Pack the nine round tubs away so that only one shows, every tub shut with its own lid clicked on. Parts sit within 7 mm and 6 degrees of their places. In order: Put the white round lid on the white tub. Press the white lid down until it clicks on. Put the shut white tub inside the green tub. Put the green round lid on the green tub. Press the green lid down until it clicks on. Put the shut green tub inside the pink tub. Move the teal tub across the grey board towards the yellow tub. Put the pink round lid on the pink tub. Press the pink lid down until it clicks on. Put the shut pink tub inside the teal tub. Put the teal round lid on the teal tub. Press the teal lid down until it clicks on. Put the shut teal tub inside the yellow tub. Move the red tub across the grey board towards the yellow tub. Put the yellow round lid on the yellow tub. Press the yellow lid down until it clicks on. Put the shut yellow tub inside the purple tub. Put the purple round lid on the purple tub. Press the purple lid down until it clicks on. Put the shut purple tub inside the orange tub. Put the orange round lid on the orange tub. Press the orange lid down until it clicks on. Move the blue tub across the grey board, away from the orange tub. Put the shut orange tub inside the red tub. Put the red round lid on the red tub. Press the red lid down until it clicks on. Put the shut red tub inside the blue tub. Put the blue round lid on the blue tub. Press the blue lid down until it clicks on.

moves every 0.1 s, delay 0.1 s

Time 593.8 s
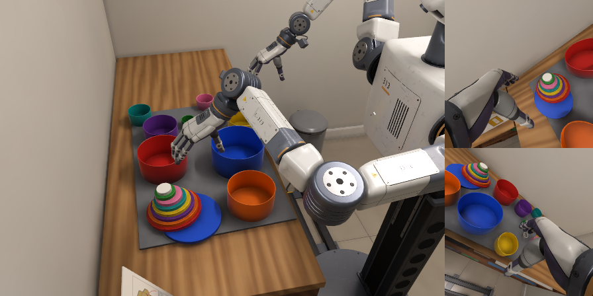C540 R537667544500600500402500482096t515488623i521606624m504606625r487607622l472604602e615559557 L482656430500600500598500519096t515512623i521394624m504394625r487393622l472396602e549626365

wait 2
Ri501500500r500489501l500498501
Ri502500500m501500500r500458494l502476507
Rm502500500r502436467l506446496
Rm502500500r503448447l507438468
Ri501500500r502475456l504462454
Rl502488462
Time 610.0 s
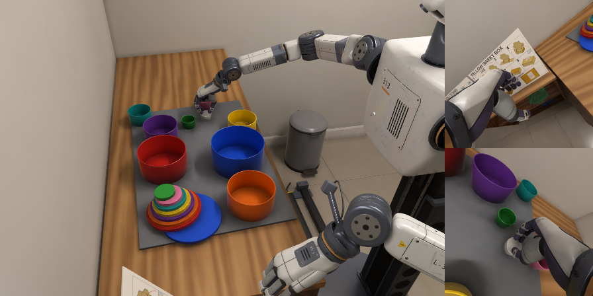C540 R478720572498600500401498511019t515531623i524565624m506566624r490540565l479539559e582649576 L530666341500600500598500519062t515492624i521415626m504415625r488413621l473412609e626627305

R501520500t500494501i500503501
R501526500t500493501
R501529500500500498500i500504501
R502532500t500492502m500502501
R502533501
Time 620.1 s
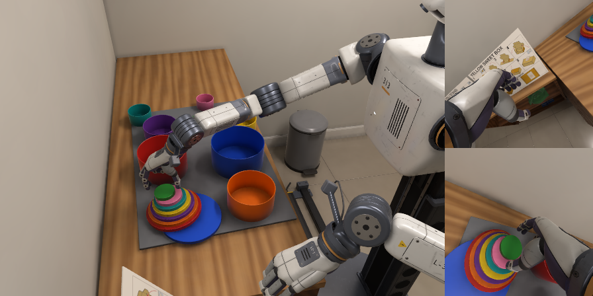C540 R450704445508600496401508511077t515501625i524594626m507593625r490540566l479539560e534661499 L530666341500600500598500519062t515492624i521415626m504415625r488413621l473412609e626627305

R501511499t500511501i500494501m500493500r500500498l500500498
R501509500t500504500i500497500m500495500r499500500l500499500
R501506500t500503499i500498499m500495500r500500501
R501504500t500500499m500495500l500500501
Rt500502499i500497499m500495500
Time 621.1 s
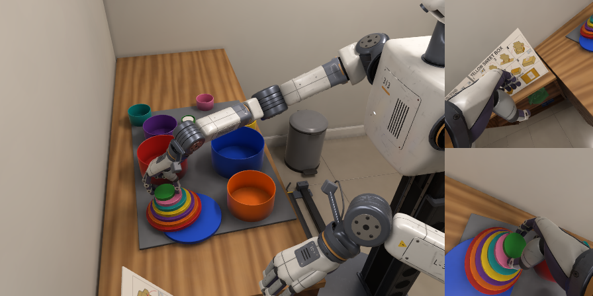C540 R451707445508600496401508511063t515507625i524584625m506585625r490540566l479539560e534663499 L530666341500600500598500519062t515492624i521415626m504415625r488413621l473412609e626627305

R500496500t501521498i499492500m500490499r500500497l501500497
R500492500t501526497i499488500m500488498
R500488500t501524497r500500497
R500486500t501524497i499487499m499487498r500500497l501500497
R500487500
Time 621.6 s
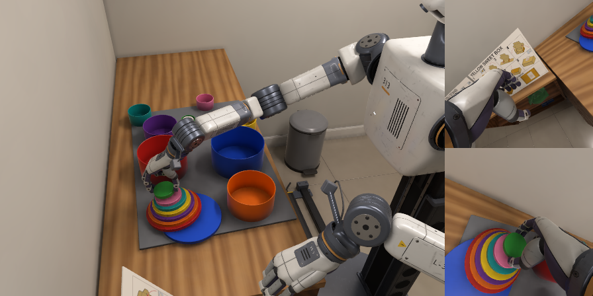C540 R451704445508600496401508511059t515510624i524584626m506584625r490540562l479539556e534662499 L530666341500600500598500519062t515492624i521415626m504415625r488413621l473412609e626627305

R500488500r500500497
R500493500501500499500r500500497l500500498
hold
hold
Rr499501498l500501499
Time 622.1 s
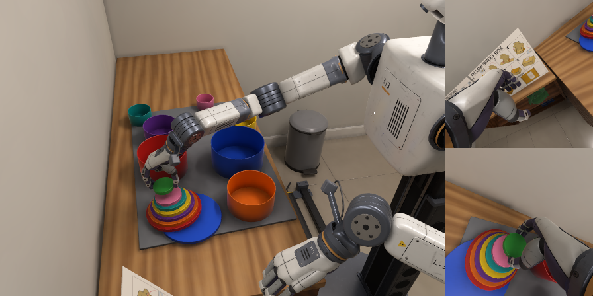C540 R451701445508600497401509511059t515510625i524583625m505583625r490540558l479539553e533660499 L530666341500600500598500519062t515492624i521415626m504415625r488413621l473412609e626627305

hold
R501498505500500501500
R502495513m501489498r500501499l500501499
R503494527500500503500
R504494540500499504500e507507541
R506496552500500504500t502525496r500501499l500501499e511508551
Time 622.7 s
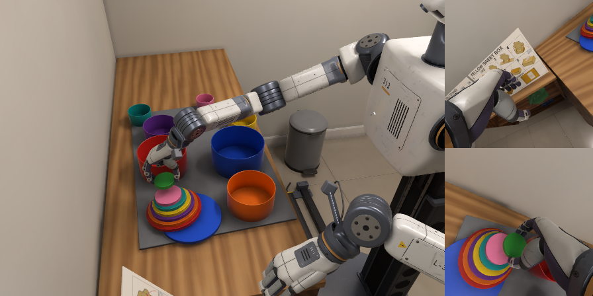C540 R451699453505600497401505511059t515509625i524583625m506583625r490541557l478541551e535662508 L530666341500600500598500519062t515492624i521415626m504415625r488413621l473412609e626627305

R507497558500500505500e515507554
R508499561500500505500
R507499562500500505500
R507499563500500505500
R507499562501500505500
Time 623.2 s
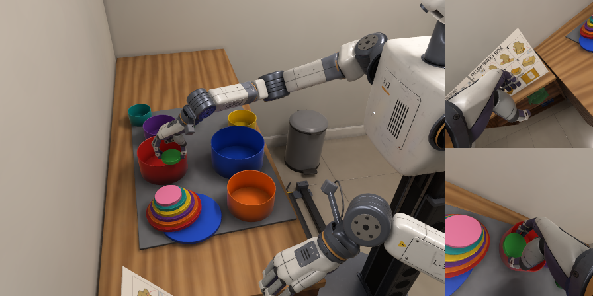C540 R454698482497600497401497511059t515510624i524583625m506583625r490542556l478542551e544665533 L530666341500600500598500519062t515492624i521415626m504415625r488413621l473412609e626627305

R508499562501500506500
R507499561500500506500
R507500561500500505500e530490544
R507500561500500505500e530486542
R507502562501500505500
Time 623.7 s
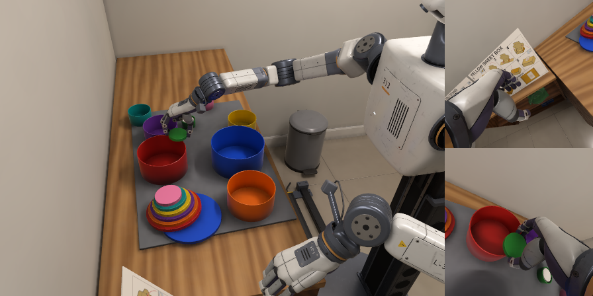C540 R457697511488599498401488511059t515510624i524583625m506583625r490542556l478542551e557662554 L530666341500600500598500519062t515492624i521415626m504415625r488413621l473412609e626627305

R507505562500500506500
R507508562500500506500
R508510562500500505500
R508513560501500505500
R507516558501500505500
